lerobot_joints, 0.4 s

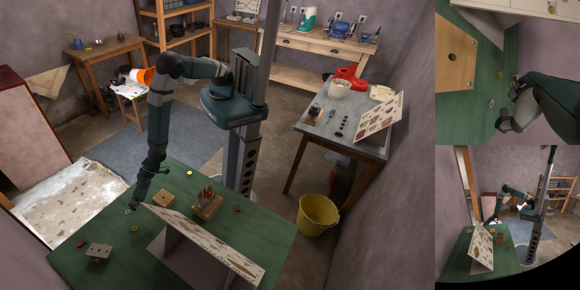R joints -29 60 105 -35 -52, 594 272 62, 56 -23 -80, 38 92 -1, 18, tips 17 24 106, 17 69 107, 6 44 74. Torso joints 788. Base. Camera 508 912 883, -33 -67 -67, -91 42 2
{"j1.pos": -28.7, "j2.pos": 59.7, "j3.pos": 105.3, "j4.pos": -35.3, "j5.pos": -52.0, "grip.pos": 18, "thumb_x.pos": 16.5, "thumb_y.pos": 23.8, "thumb_z.pos": 106.3, "index_x.pos": 17.0, "index_y.pos": 69.2, "index_z.pos": 107.4, "middle_x.pos": 6.1, "middle_y.pos": 43.7, "middle_z.pos": 74.1, "t1.pos": 788.0, "forward.pos": 0.0, "left.pos": 0.0, "turn_left.pos": 0.0}

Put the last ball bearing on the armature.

{"j1.pos": -27.0, "j2.pos": 66.3, "j3.pos": 95.5, "j4.pos": -32.9, "j5.pos": -52.6, "grip.pos": 20, "thumb_x.pos": 16.5, "thumb_y.pos": 22.9, "thumb_z.pos": 106.7, "index_x.pos": 16.4, "index_y.pos": 70.0, "index_z.pos": 107.7, "middle_x.pos": 6.1, "middle_y.pos": 43.8, "middle_z.pos": 74.6, "t1.pos": 788.0, "forward.pos": 0.0, "left.pos": 0.0, "turn_left.pos": 0.0}
